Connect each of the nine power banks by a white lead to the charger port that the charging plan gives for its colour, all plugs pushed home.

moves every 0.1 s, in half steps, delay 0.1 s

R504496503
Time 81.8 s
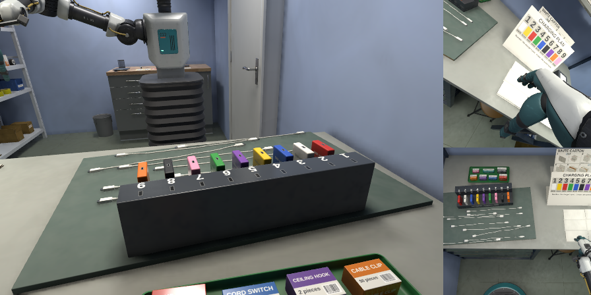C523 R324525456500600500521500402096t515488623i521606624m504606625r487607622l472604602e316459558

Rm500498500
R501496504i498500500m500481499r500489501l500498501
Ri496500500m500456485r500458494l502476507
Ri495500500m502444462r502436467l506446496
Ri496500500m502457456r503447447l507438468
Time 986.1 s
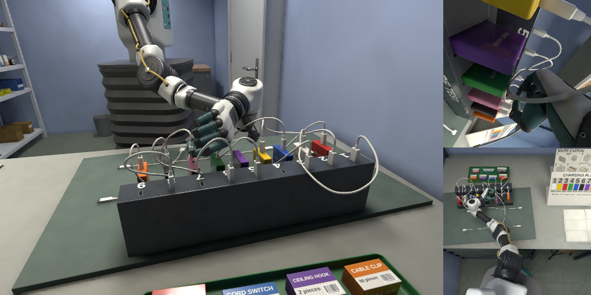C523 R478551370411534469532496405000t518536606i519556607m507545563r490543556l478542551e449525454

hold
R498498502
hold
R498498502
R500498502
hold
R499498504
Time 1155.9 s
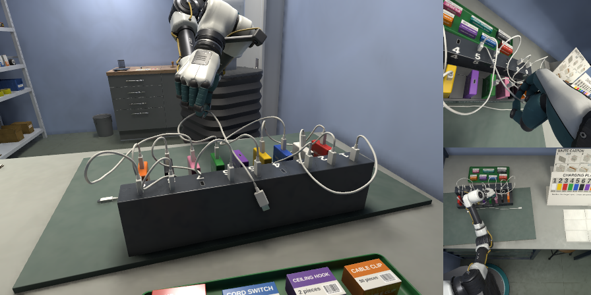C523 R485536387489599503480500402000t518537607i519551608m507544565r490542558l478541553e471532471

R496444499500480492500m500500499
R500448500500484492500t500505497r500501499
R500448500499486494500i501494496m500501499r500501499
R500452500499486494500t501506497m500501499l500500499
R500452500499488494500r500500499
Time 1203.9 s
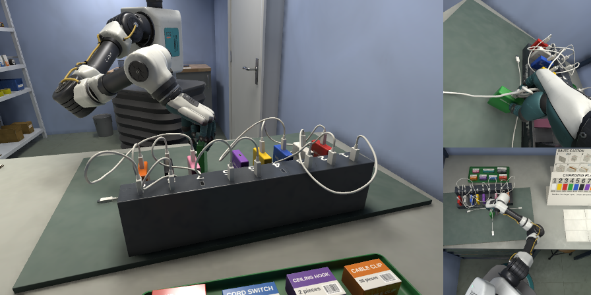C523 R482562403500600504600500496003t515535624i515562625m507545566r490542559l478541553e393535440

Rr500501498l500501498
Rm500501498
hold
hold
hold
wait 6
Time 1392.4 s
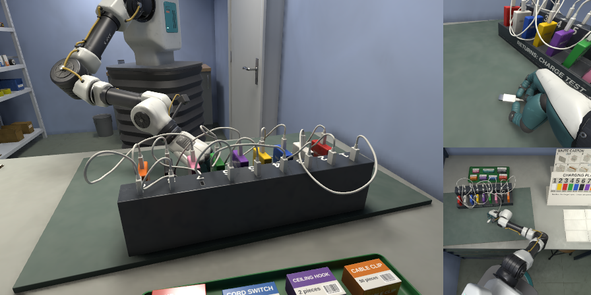C523 R487585415532589534574498433003t517533606i518558608m507543572r490540564l478539557e385525455

Rm500500497r500500497l501501498
Rm500500497l500500498
Rm500500497r500500497l500500498
Rm500500497l500500498
hold
Rm500501498r500501498l500501499
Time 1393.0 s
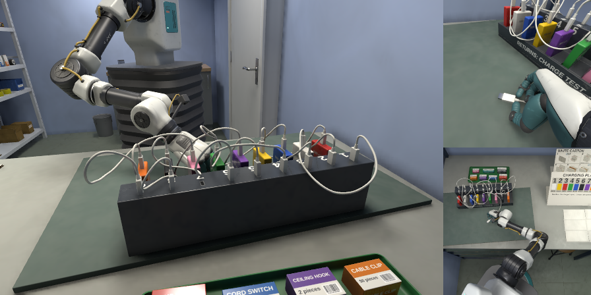C523 R487585415532589534574498433003t517533606i518558608m507544566r490541559l478540553e385525455

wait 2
R500494502
R500492502
R502494502
R502500502t500502499i500497499r500501500
R502502502t500501500i500499500r500501500
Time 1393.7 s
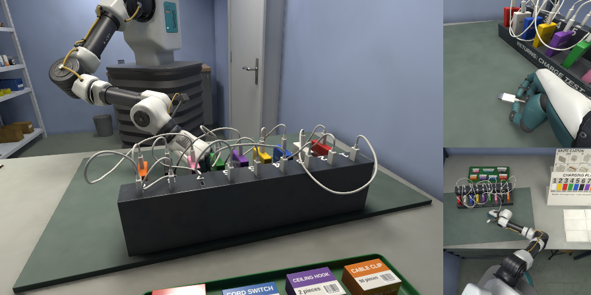C523 R487584415532589533574498433003t517533606i518558608m507544566r490541558l478541553e385525455

Rt500499500i500501500r500499500
Rt500496500i500504500r500499500
Rt500494500i500506500
Rt500496500i499506500m500499504r500500502l500500502
Rm500500506
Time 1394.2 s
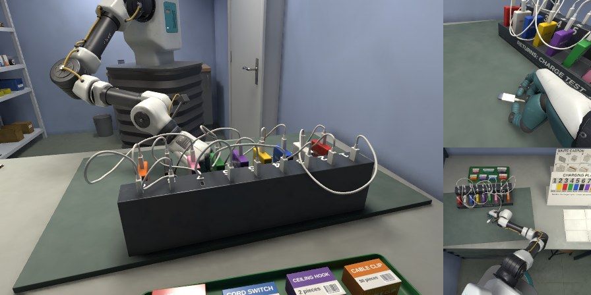C523 R487585415532589534574498433009t517529606i518563608m507544566r490541558l478541553e385525455

Rm500500506r500501504l501498503
Rm500500505r500500504l501498503
Rl500499504
hold
Rr500500502l500500502
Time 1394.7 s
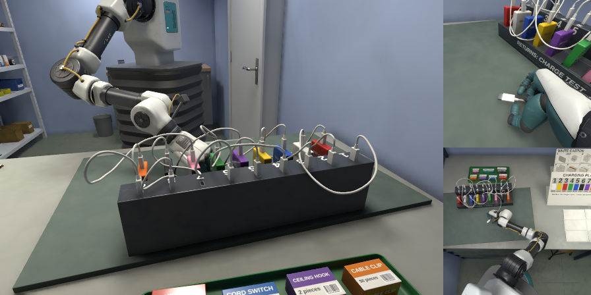C523 R487585415532589534574498433011t517528606i517565608m507543573r490541564l478539558e385525455

hold
hold
R503482505498498502500r500499501
R504470509495496507500
R506468511487492516500
R508474514479492523500
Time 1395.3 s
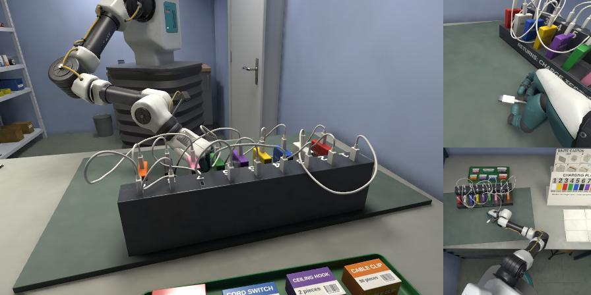C523 R487581416529590532576499435011t517528606i517566608m507543574r490540566l479539559e385524454

R508470510471494527500
R505466505468498529500
R502462498469502525500
R499462496474506522500
R497466495481506517500
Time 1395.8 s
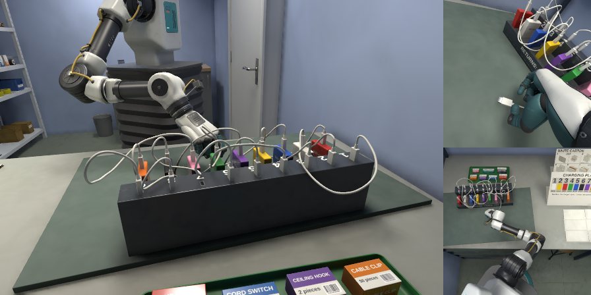C523 R487574416507599509577500436011t517528606i517566608m507543574r490540566l479539559e391531459

R497474495486506512500
R498484498
hold
hold
hold
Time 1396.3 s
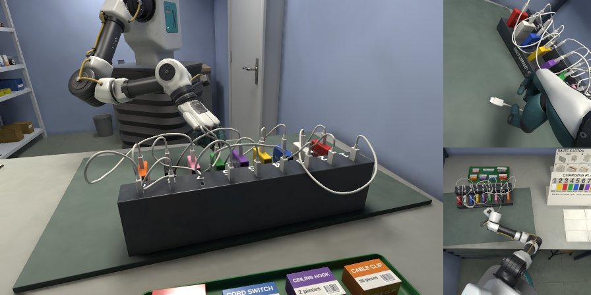C523 R486570415500600501575500434011t517528606i517566608m507543574r490540566l479539559e394533460

R502502502505496497500
R501508504512494492500
R503516505519490487500
R503522507524488482500
R505524507526486478500
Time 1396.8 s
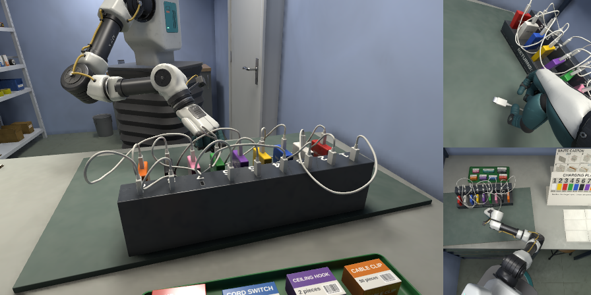C523 R487573416508599512579501439011t517528606i517566608m507543574r490540566l479539559e389527455

R503526507528486479500
R505524505528486479500
R505522505526488480500
R505522505522490482500
R504524503517492487500
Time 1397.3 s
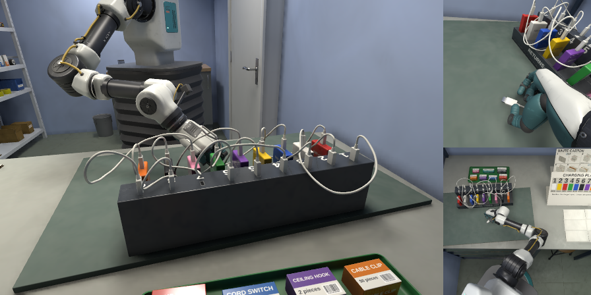C523 R488580418522591536586499448011t517528606i517566608m507543574r490540566l479539559e387522451

R504524503510496492500
R503518505503498496500
R501512504
R500508502
hold
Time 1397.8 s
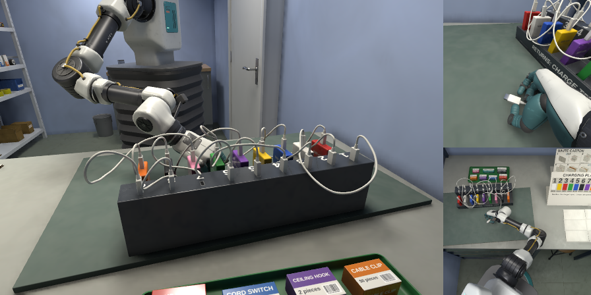C523 R489585418525588540587498450011t517528606i517566608m507543574r490540566l479539559e389524452

hold
R502498502
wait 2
Rt500502500i501498499
R502496502t500505499i501495498m500500499r500501498l500501499
Rt500509497i501492496m500500497r500500497l501500497
Rt501509496i501491496l501501497
Rt500497501i499503502m500500502r500500502l500500501
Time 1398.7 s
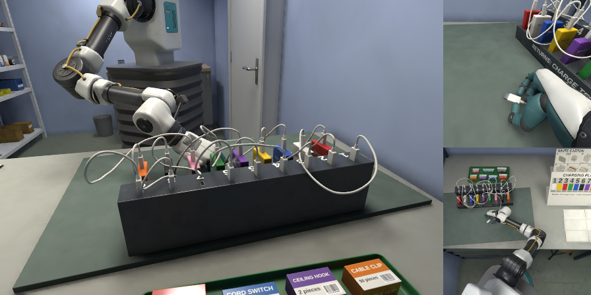C523 R489585418525588540587498450004t518533605i518561606m507543572r490540564l479539558e389524452

Ri499504502m500500502r500500502l500500502
R500496502t499496502i499505502
Rt500498501i500502501m499500501r500500501l500500501
hold
Rt500505500i501495500m500500501
